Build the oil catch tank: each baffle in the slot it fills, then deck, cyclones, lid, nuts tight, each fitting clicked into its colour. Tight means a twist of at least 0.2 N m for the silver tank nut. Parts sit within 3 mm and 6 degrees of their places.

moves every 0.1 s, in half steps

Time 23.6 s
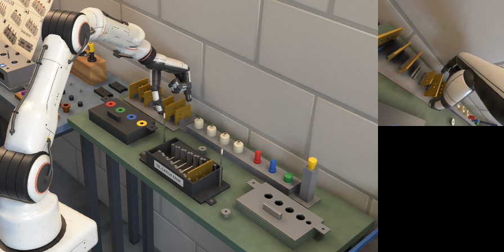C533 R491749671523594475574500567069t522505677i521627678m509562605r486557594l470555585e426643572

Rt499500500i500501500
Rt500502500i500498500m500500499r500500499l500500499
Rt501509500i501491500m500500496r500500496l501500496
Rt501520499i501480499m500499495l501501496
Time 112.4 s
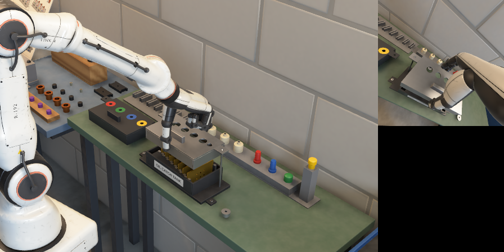C533 R499731593500600500574500567114t522501677i533636679m509636678r486561580l468560573e408615512

hold
R499502498
R499512498
R499522498
R501528498
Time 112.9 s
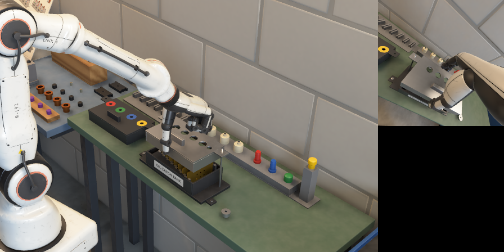C533 R499735593500600501574500567114t522501677i533636679m509636678r486561580l468560573e409615513

R499532498
R499530498
R499522498
R501518498t501531500i499487502m499482499
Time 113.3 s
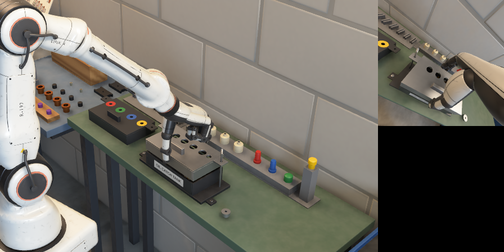C533 R499742593500600500574500567114t522501677i533636679m509636678r486561580l468560573e413615516

R500508500t500510501i500496501m500494500
Rt500499500i500501500m500501500
R499496498t500499500i500501500
Rt500499500i500502500m500502500
